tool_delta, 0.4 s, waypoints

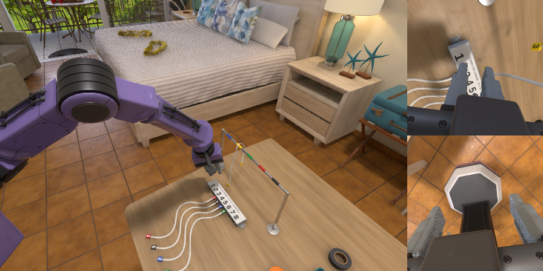R -214 528 -11, 0 100 0, -15 0 -99, 94. L 45 608 555, 29 94 17, 95 -30 2, 23. Base. Camera 715, 1 63 78, 100 -1 0

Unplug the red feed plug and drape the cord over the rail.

R500500500 L465487516512489551493 B500500500
